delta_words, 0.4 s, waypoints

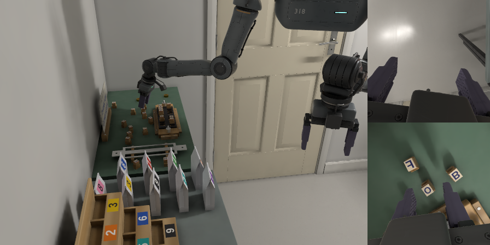R -219 715 1500, -27 96 7, 29 1 96, 44. L 360 482 726, 0 100 0, -95 0 30, 94. Base. Camera 773, -1 48 87, 100 2 0

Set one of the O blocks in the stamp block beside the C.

R left 1 up 1 near 4 tipnear 6 cw 42 tipright 8 close 1 L right 0
